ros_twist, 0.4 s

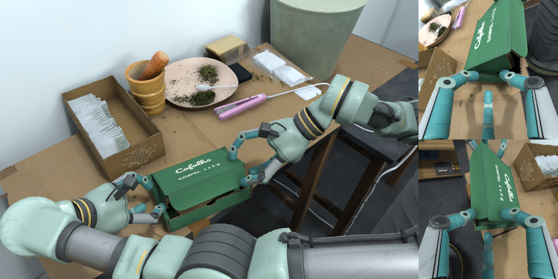R 459 219 87, 39 58 -71, 74 -66 -14, 53, tips 0 -35 147, 30 16 146, -30 17 147. L 543 413 60, 11 -78 -62, -97 -22 10, 43, tips 0 33 148, 24 -14 146, -24 -14 146. Base. Camera 179 539 619, 54 -43 -72, -64 -77 -2

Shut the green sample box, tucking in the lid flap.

right_twist: {linear: {x: 0.008, y: -0.003, z: -0.020}, angular: {x: -0.10, y: -0.10, z: -0.02}}
right_gripper: {position: 0.039}
right_thumb: {thumb_x: 0.000, thumb_y: 0.000, thumb_z: 0.000}
right_index: {index_x: 0.000, index_y: 0.000, index_z: 0.000}
right_middle: {middle_x: 0.000, middle_y: 0.000, middle_z: 0.000}
left_twist: {linear: {x: -0.001, y: -0.001, z: 0.001}, angular: {x: 0.00, y: 0.00, z: 0.00}}
left_gripper: {position: 0.027}
left_thumb: {thumb_x: 0.000, thumb_y: -0.011, thumb_z: -0.003}
left_index: {index_x: 0.000, index_y: 0.000, index_z: 0.000}
left_middle: {middle_x: 0.000, middle_y: 0.000, middle_z: 0.000}
cmd_vel: {linear: {x: 0.000, y: 0.000}, angular: {z: 0.000}}
